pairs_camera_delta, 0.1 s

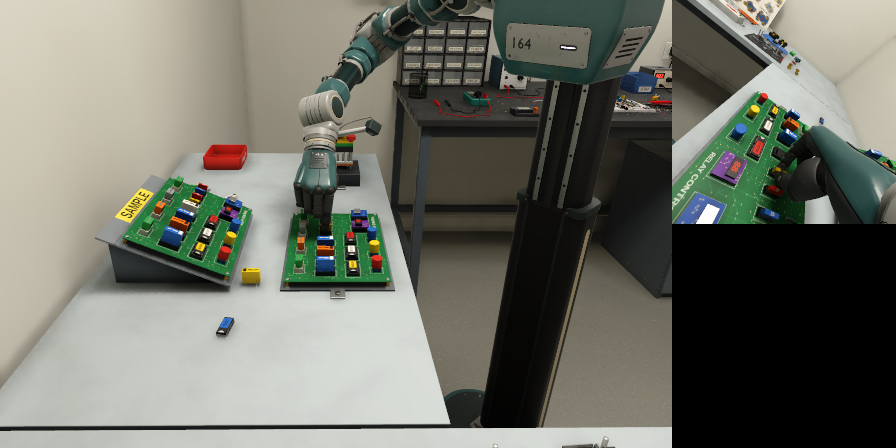R -20 0 958, -1 93 37, -6 37 -93, 0, tips 14 40 123, 17 53 125, 6 45 63, -10 43 56, -22 42 51. Base. Camera 456, 1 -90 -44

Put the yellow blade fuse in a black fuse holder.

position x=+0 y=-3 z=-2 rotation rx=+0.0 ry=-0.1 rz=+0.2 thumb thumb_x=+9 thumb_y=+43 thumb_z=-27 index index_x=+10 index_y=-41 index_z=-30 middle middle_x=+0 middle_y=+0 middle_z=+0 ring ring_x=+0 ring_y=+0 ring_z=+0 little little_x=+0 little_y=+0 little_z=+0 | base forward=+0 left=+0 turn_left=+0.0
